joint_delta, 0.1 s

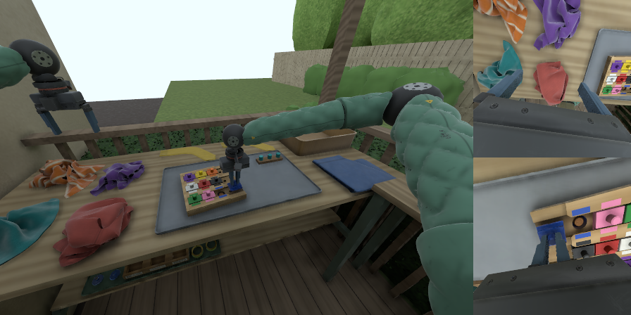R joints 108 38 -111 118 -82 75 64, 657 -87 874, 0 0 -100, -22 98 0, 14. L joints 116 63 -98 99 104 -103 36, 739 451 1107, 0 0 -100, 0 -100 0, 110. Torso joints 531. Camera 145 -13 1315, 84 -14 -53, -16 -99 0

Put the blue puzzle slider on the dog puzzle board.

R498501499504497499496486
